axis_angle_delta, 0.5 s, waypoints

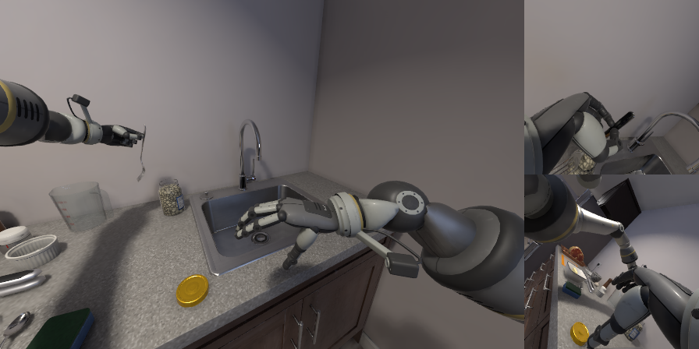R 489 87 192, -16 62 -77, -20 74 64, 81, tips 12 -9 104, 17 87 105, 3 87 106, -11 88 102, -24 86 87. L 715 557 312, 65 -69 -33, -72 -69 2, 0, tips 15 -29 91, 16 -46 91, 5 -37 54, -9 -35 48, -18 -35 43. Camera 280 27 394, 90 28 -34, 30 -95 0

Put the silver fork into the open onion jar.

right position: -0.1 0.0 0.1; rotation: 0.35 -0.89 0.27 0.1; thumb: 0.0 -0.1 0.0; index: 0.0 0.0 0.0; middle: 0.0 0.0 0.0; ring: 0.0 0.0 0.0; little: 0.0 0.1 0.0
left position: 9.4 -1.3 -0.6; rotation: -0.09 -0.11 0.99 8.9; gripper: 0.0; thumb: 0.1 -0.6 -0.3; index: 0.0 0.3 -0.1; middle: 0.0 0.0 0.0; ring: 0.0 0.0 0.0; little: 0.0 0.0 0.0
